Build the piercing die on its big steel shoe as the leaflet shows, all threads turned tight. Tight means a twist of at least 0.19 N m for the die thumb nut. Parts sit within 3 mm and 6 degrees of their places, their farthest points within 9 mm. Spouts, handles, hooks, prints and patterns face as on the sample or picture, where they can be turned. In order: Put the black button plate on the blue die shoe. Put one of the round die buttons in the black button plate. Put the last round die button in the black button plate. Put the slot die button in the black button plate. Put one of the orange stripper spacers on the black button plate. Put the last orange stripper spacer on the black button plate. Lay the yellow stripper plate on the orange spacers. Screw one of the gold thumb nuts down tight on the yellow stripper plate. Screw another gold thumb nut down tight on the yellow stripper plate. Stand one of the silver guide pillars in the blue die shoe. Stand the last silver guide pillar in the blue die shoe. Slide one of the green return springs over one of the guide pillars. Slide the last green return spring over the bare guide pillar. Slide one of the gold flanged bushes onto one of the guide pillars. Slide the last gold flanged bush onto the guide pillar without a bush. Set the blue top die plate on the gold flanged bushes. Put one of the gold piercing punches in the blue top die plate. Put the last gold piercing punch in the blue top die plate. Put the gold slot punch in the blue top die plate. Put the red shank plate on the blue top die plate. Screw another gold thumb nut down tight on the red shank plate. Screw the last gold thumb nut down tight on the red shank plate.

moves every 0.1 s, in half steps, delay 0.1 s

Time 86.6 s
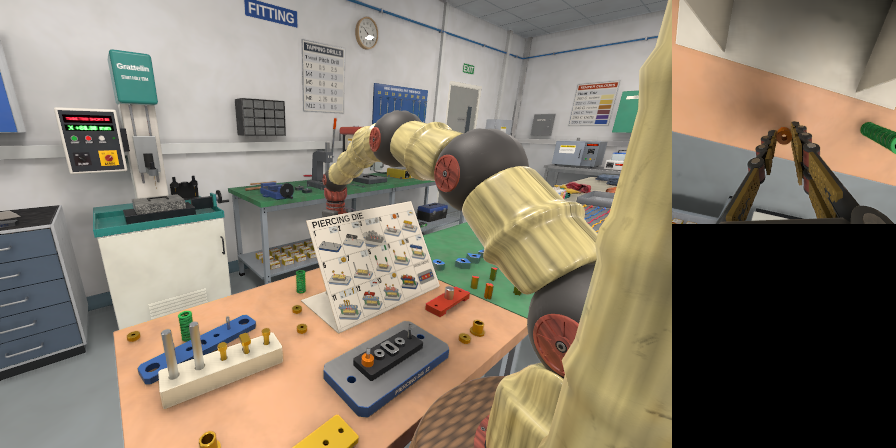C517 R499600497500600501443500418022e532497401

R472400472500476500500
R457412458500474500500
R443430443500472498500
R432450434498472498500
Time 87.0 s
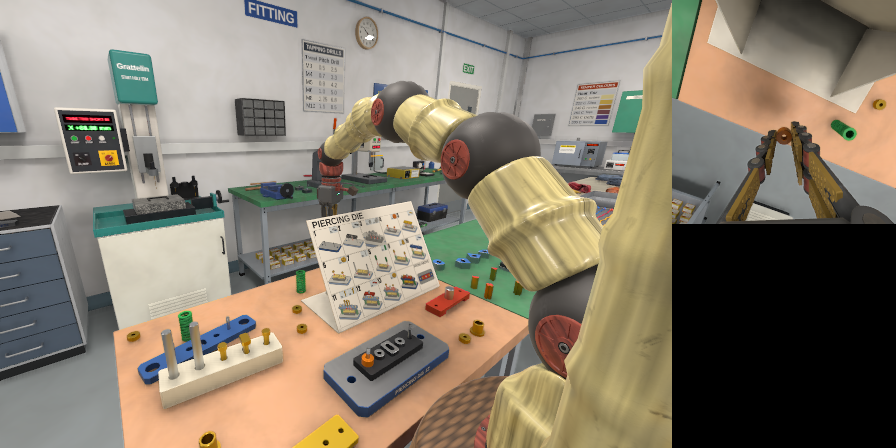C517 R494580492499600501457500410022e530485395

R426474428498472500500
R424488426498472500500
R423498422500472500500
R425498422500472502500
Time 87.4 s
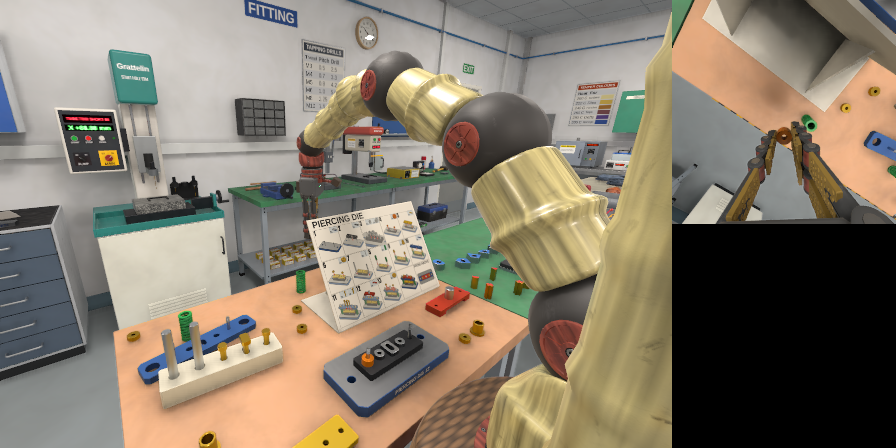C517 R479574478500600500477500403022e524477385

R435500416500472502500
R445500411498472500500
R464502402498472500500
R484502397498472500500
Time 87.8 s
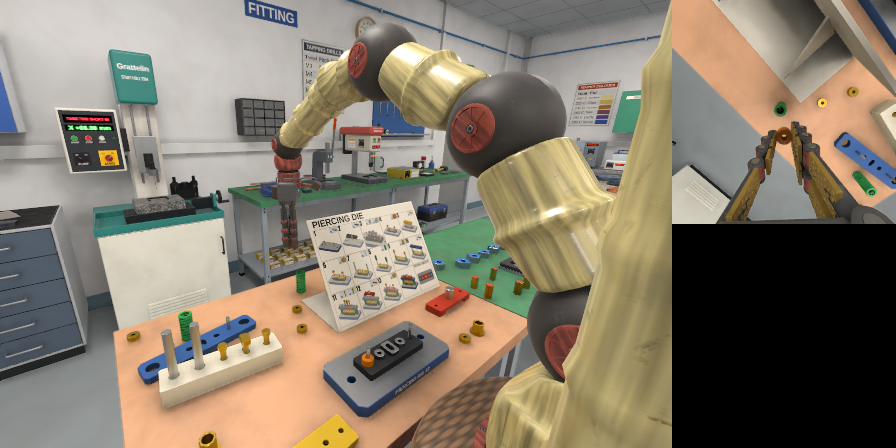C517 R464575460500600501497501400022e519470375

R510502395500472502500
R530500396500472502500
R548500401498474500500
R559502408498474498500
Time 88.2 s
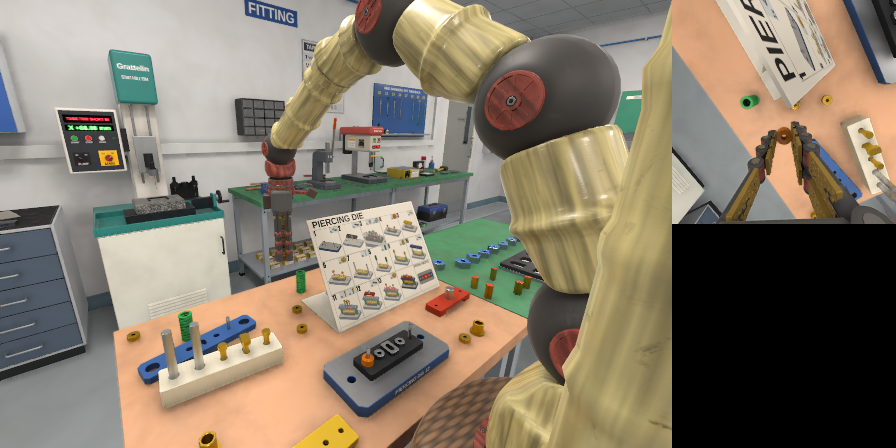C517 R465576438499600502518502402022e522458361

R567504416498472498500
R571502420498472500500
R580500423498472500500
R584500429498472498500
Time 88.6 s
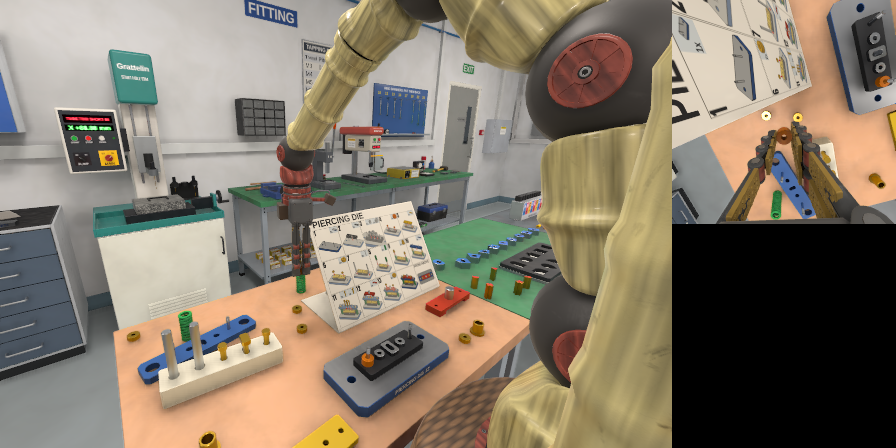C517 R478577420499600501537502407022e531449349

R590502437498472498500
R595502444498472498500
R599502452498474498500
R602502460500474498500
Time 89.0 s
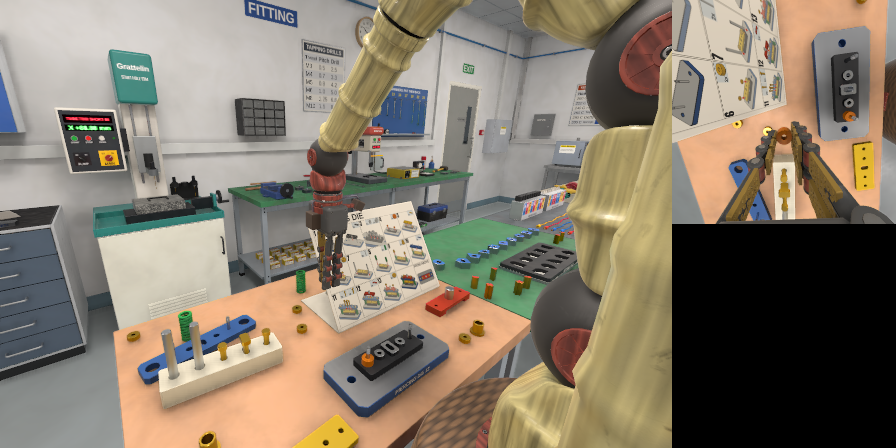C517 R497578407499600501555501417022e542443338

R604502466500472498500
R606504470500472498500
R607506474500476498500
R607512476500478498500
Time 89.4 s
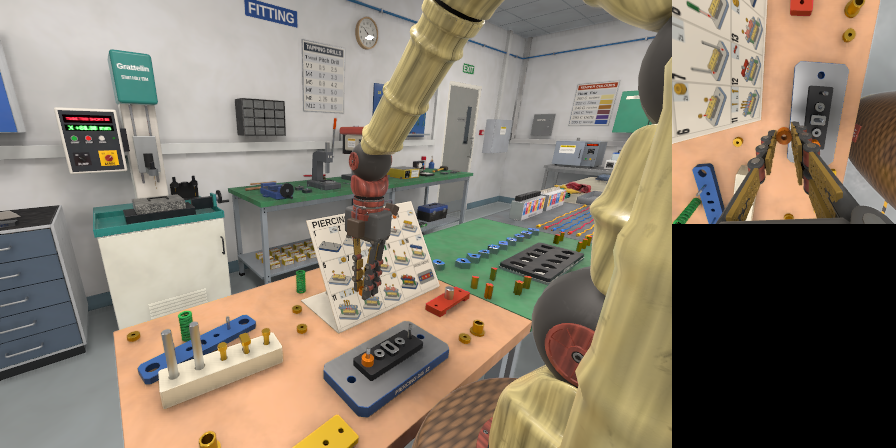C517 R518579400499600501571501429022e552439329

R599524478500484498500
R587538481500490498500
R559544489
R532542494
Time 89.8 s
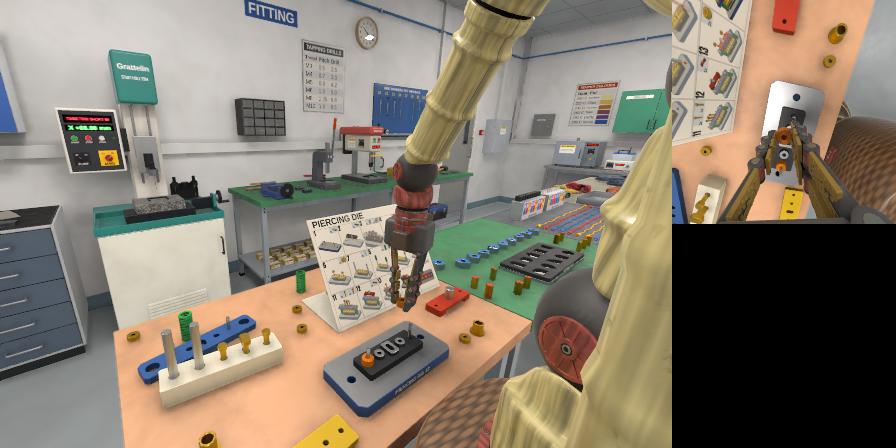C517 R538585395498600501579502439022e557439326

R512528499
R504516498
hold
hold
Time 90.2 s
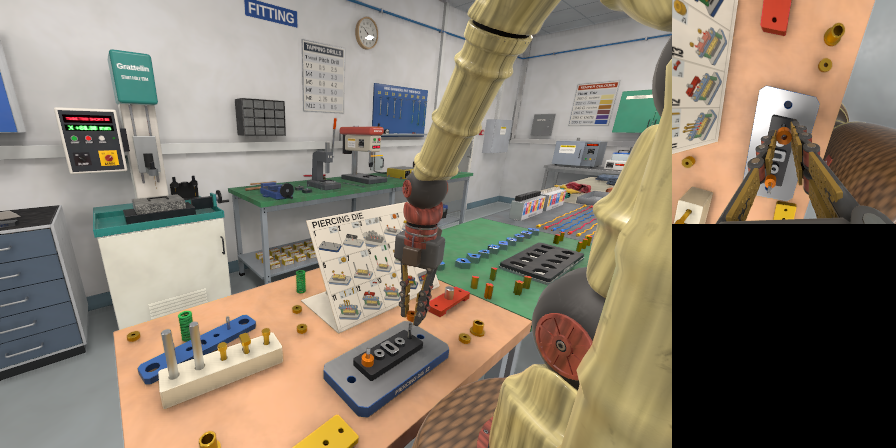C517 R542592395500600501579501439022e557441330

R500496500
hold
hold
hold
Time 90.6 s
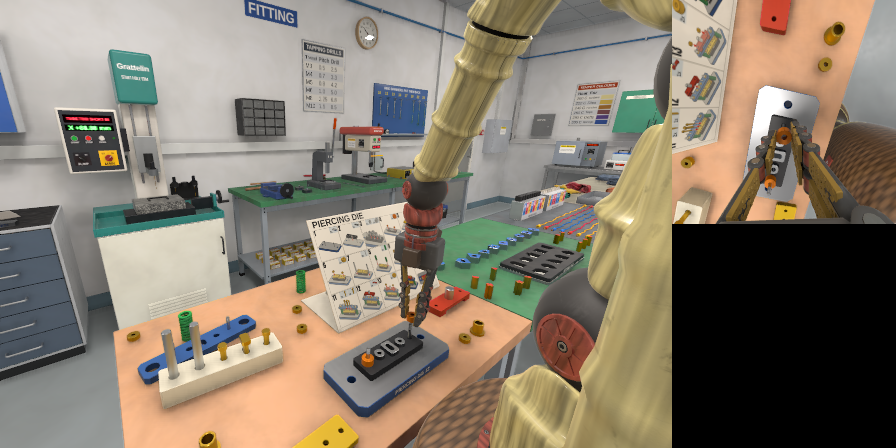C517 R542592395500600501579501439022e557441330

R502498500
hold
R502498500
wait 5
R500502498
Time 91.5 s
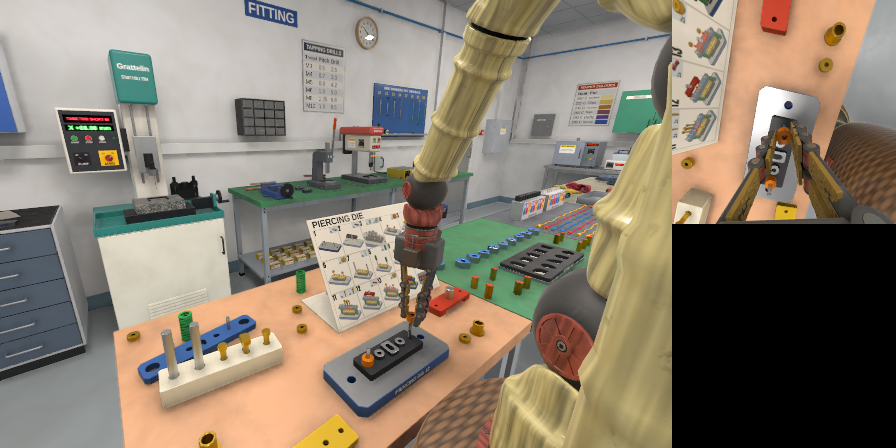C517 R542592395500600501579501439022e557441331

R498506496
R498510496
R500510498
R502520498
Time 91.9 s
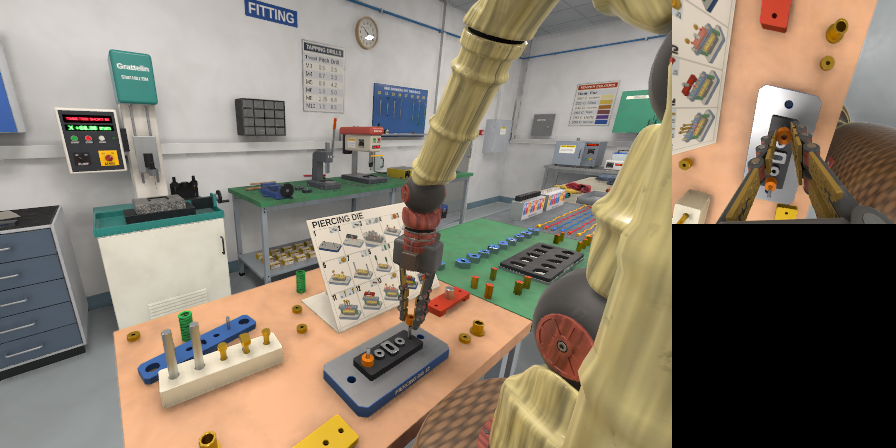C517 R542594395500600501579501439022e557442332

R502528498
R502534498
R502532498500500500500
R502524498
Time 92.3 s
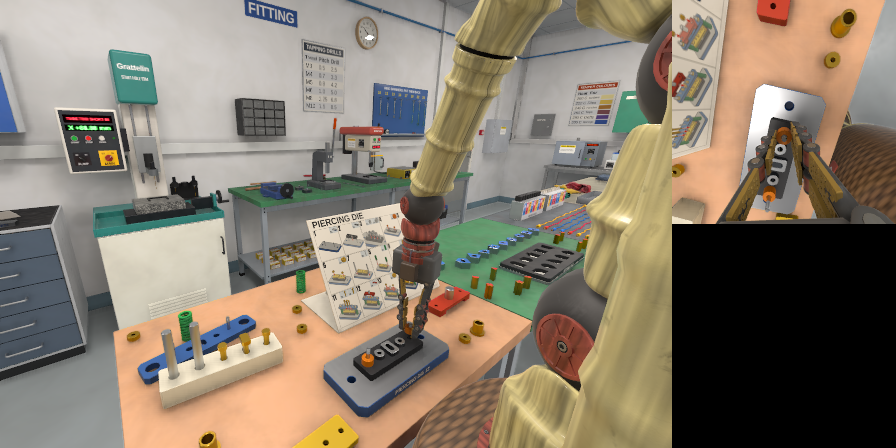C517 R542601395500600500579500439022e556444337

R502514498
R502504498500500500500
R502502498
hold
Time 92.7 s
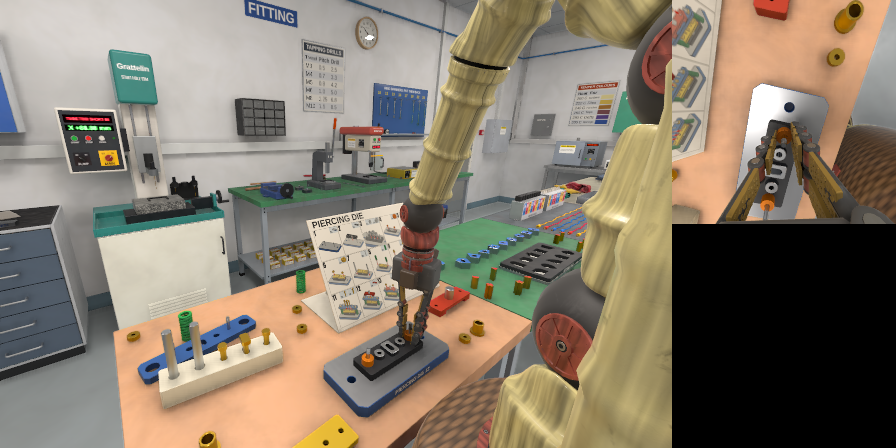C517 R542604395500600500579500439022e555446340

hold
R500500498500500500512
hold
hold
hold
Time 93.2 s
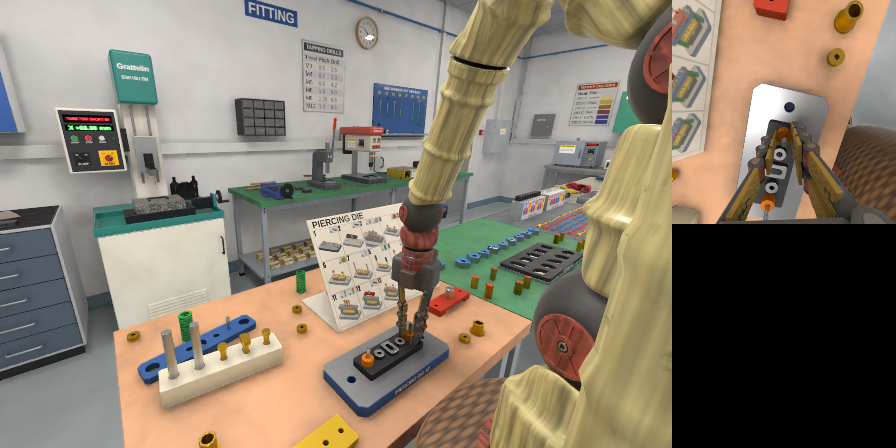C517 R542604395500600500579500439022e555446340

hold
hold
R502496500
hold
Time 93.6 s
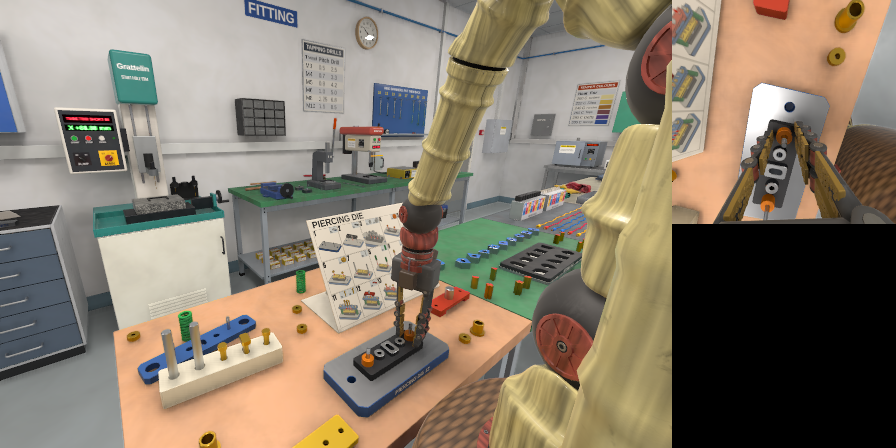C517 R542605395500600500579500439034e555446341

R502486498
R502468498
R493446490
R483430477500502500500
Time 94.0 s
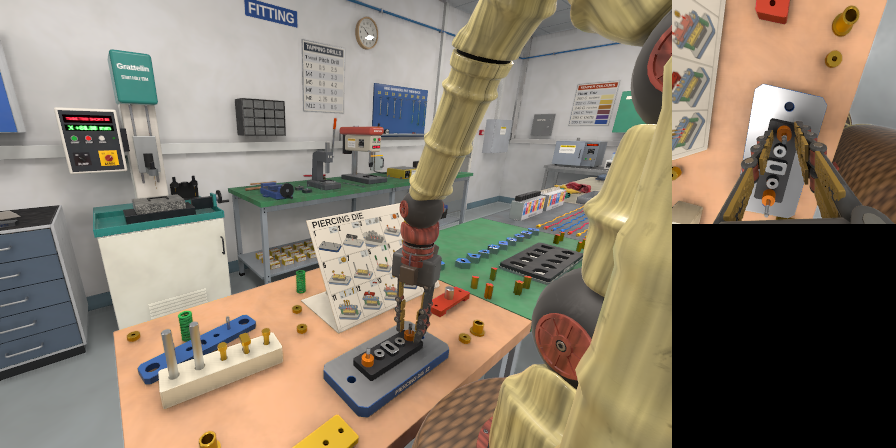C517 R542600395500600501579500439034e555445338

R465432458500504500539
R448452441498506500500
R438478430498508500500
R433498424498508500500
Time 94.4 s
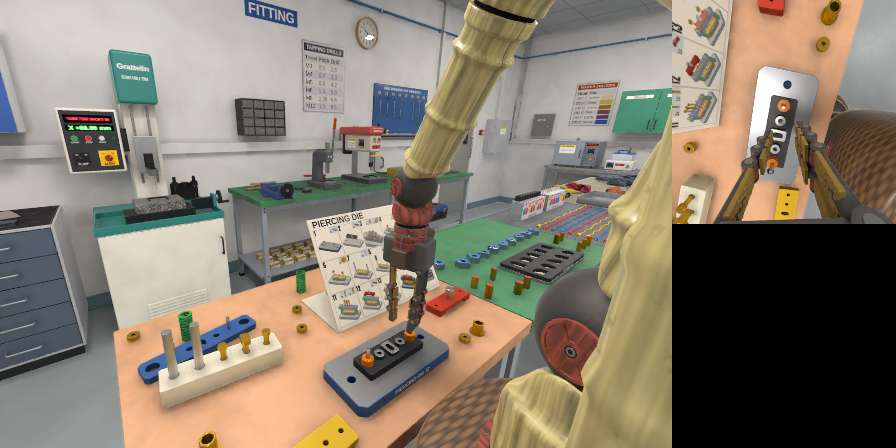C517 R534589385500600501577500436034e557439323

R433510422498508502500
R435516422498508502500
R435518424498510502500
R435520424498508502500
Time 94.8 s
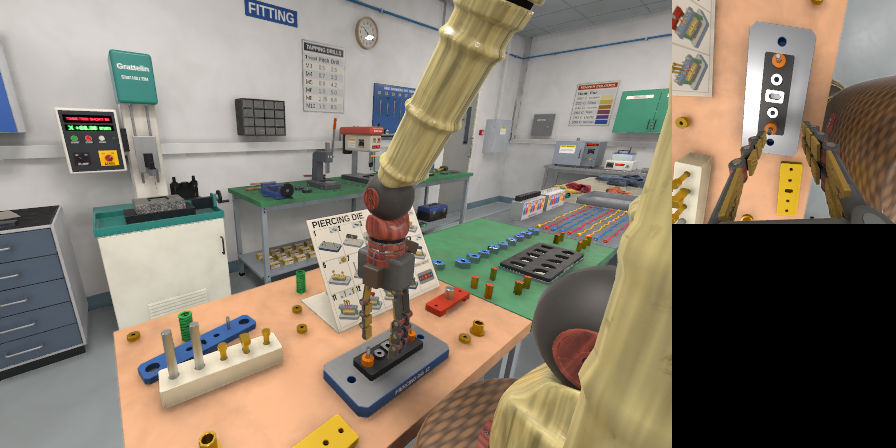C517 R519591369501600501573500431061e555439317

R433520422498508502500
R433520422498508504500
R435520424498508504500
R437522424496508502500
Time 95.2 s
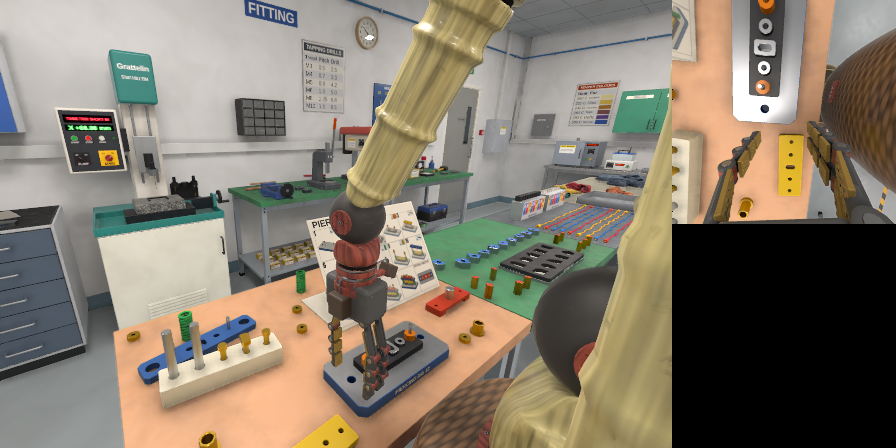C517 R505596353501600501568500427073e551440315

R438524426496508502500
R440528429498506502500
R450528441498504502500
R465528458
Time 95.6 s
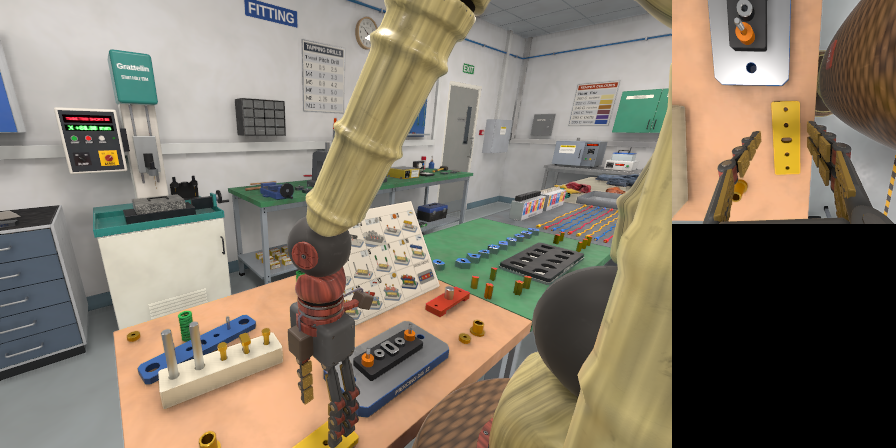C517 R492601338501600501565500424073e542442315

R483524475
R497518490
R502508498
R502504500
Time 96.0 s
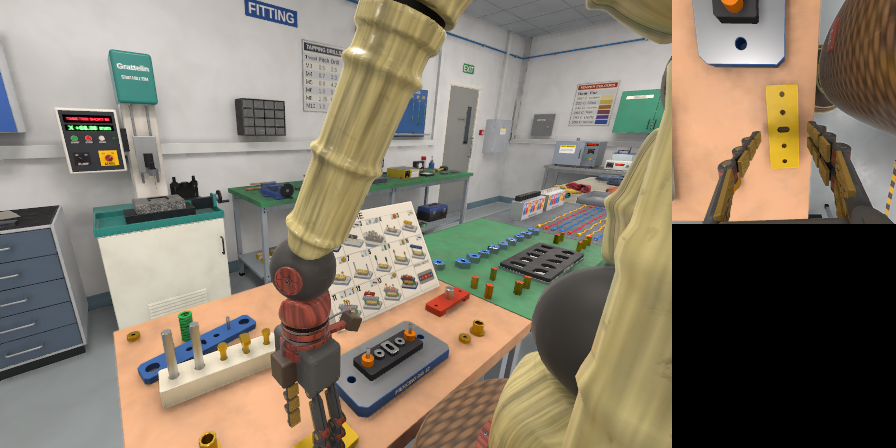C517 R489606334501600500564500423073e535445315

R502502498
hold
R502500498
hold
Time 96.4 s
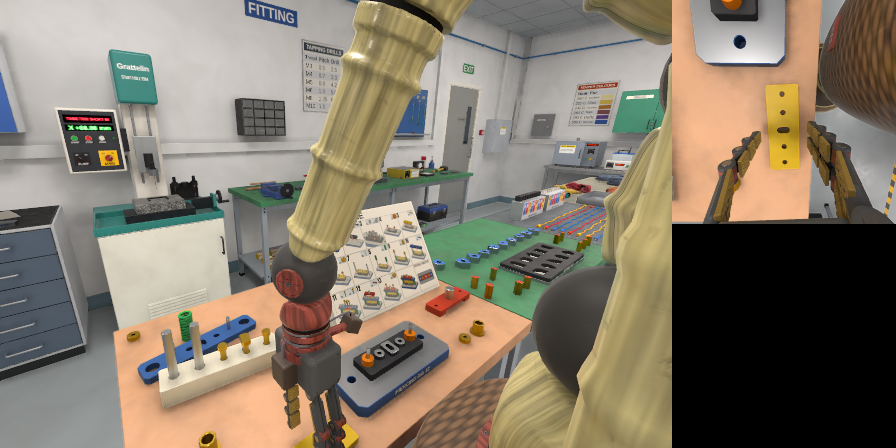C517 R489607333500600500564500423073e534445316

hold
hold
hold
R504496500
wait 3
R502512498500500502500
R502524498
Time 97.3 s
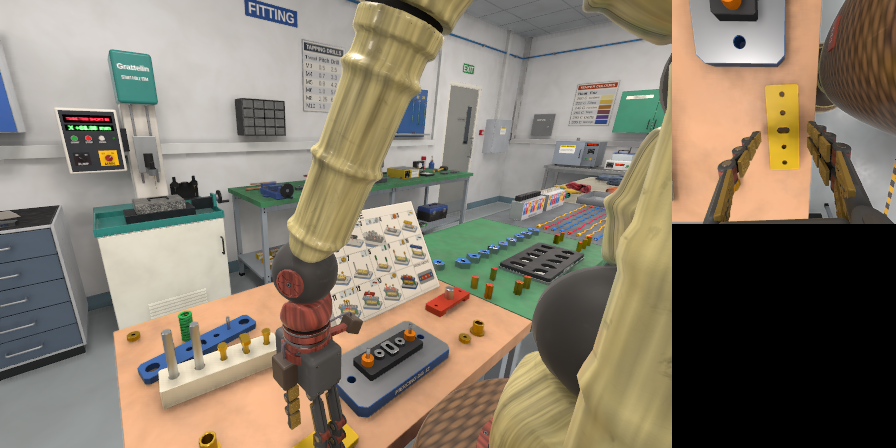C517 R489607334500600500564500423073e534445316

R502530500
R500524500
R504516500
R504508498
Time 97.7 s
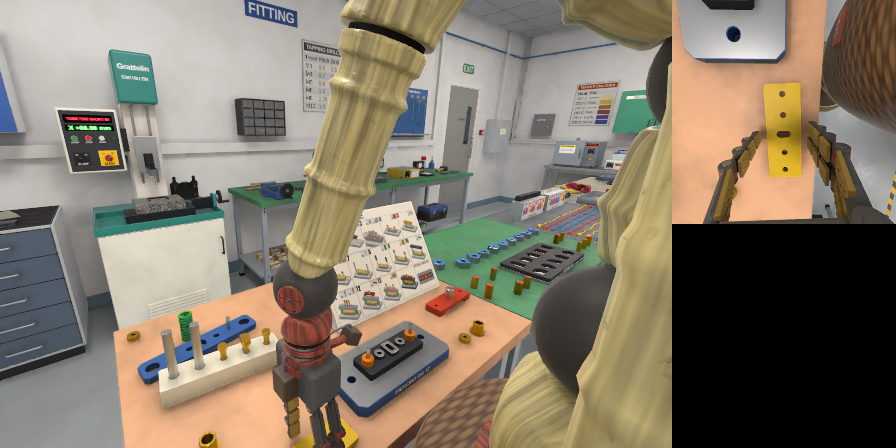C517 R489613334500600500564500423073e529448318

hold
hold
hold
R502498500500500500460
R502498500500500500460
